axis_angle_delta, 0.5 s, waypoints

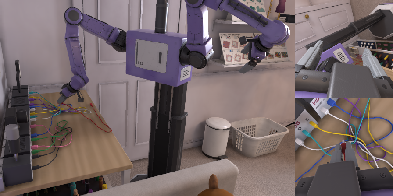R 347 -472 103, 18 -66 -73, -96 -27 0, 12. L 35 438 455, -48 -56 -67, 69 24 -69, 94. Base. Camera 1177 722 675, -77 -53 -36, -59 81 5

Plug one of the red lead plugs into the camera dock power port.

right position: 17.9 10.9 0.0; rotation: 0.01 0.01 1.00 37.4; gripper: 0.0
left position: 0.0 0.0 0.0
base: 0.0 0.0 0.0
